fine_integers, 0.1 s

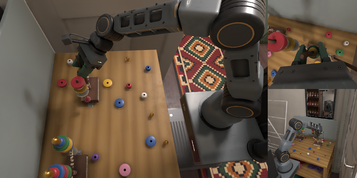R 609 -158 194, 64 30 -71, 42 -91 -1, 37. Base. Camera 478 187 716, -9 -43 -90, -99 9 6
60948,-15824,19433,-26878,-5937,-11108,3687,0,0,0

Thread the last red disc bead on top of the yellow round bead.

60121,-16225,19526,-26894,-5941,-11116,3687,0,0,0
